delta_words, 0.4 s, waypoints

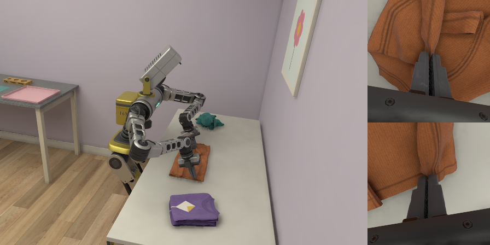R 133 926 1344, 36 93 -7, 91 -37 -18, 2. L 147 920 1665, 37 93 -1, -89 35 -28, 3. Base. Camera 1735, 3 41 91, 100 -8 0

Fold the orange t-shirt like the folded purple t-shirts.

R left 17 up 8 away 3 tipaway 0 close 2 L left 6 up 7 away 2 tipaway 0 close 2 B500500500
